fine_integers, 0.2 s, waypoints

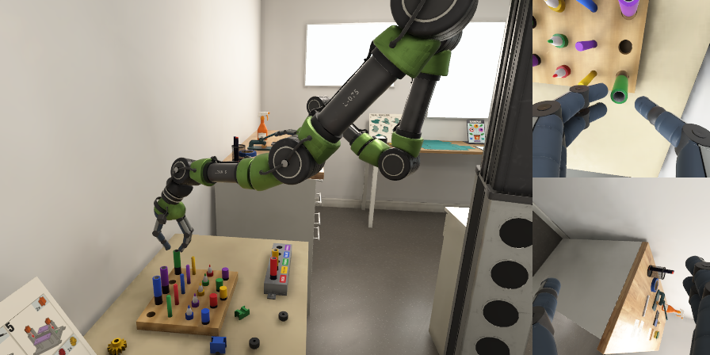R 569 -374 320, 80 -25 -54, 52 -16 84, 126, tips 0 -75 146, 12 74 147, -12 74 147. L 707 166 118, -6 -2 -100, 95 32 -6, 28, tips 0 23 145, 12 -22 147, -12 -22 147. Base. Camera 73 888 594, 40 -87 -28, -91 -42 0
56901,-37404,32003,18050,13271,7225,12610,0,-7486,14559,1151,7366,14673,-1151,7366,14673,70701,16622,11778,-18119,-25222,806,2799,0,2294,14545,1152,-2218,14685,-1151,-2212,14683,0,0,0

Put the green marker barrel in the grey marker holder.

56885,-37406,32019,18045,13266,7230,12610,0,-7483,14560,1152,7360,14675,-1151,7360,14675,70705,16635,9073,-18231,-25178,710,1050,0,1582,14494,1152,-1510,14633,-1151,-1504,14631,4,-2,-1
